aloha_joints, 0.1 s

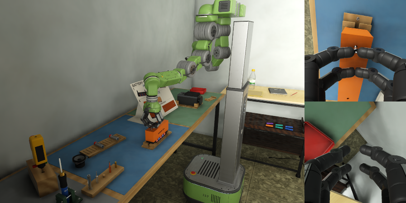R joints 40 -12 46 92 50 -134 50, 419 -484 217, 26 -22 -94, 72 -61 34, 14, tips 18 -15 147, 18 15 146, -18 15 147, -18 -15 147. L joints 77 12 49 31 38 -113 147, 199 689 100, 1 -1 -100, 99 12 0, 3, tips 18 10 131, 18 -9 131, -18 -7 130, -18 6 130. Torso joints 786. Base. Camera -357 1649 599, 48 -82 -30, -87 -50 -2
[1.340, 0.210, 0.864, 0.534, 0.656, -1.973, 2.572, 0.02, 0.018, 0.010, 0.131, 0.018, -0.009, 0.131, -0.018, -0.007, 0.130, -0.018, 0.006, 0.130, 0.707, -0.204, 0.795, 1.599, 0.875, -2.343, 0.867, 0.11, 0.018, -0.015, 0.147, 0.018, 0.015, 0.146, -0.018, 0.015, 0.147, -0.018, -0.015, 0.147, 0.786, 0.000, 0.000, 0.000]

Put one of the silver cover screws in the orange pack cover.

[1.341, 0.211, 0.856, 0.535, 0.650, -1.961, 2.565, 0.00, 0.018, 0.007, 0.130, 0.018, -0.006, 0.129, -0.018, -0.005, 0.129, -0.018, 0.004, 0.130, 0.707, -0.204, 0.795, 1.599, 0.875, -2.343, 0.867, 0.12, 0.018, -0.015, 0.146, 0.018, 0.016, 0.147, -0.018, 0.015, 0.146, -0.018, -0.015, 0.146, 0.786, 0.000, 0.000, 0.000]
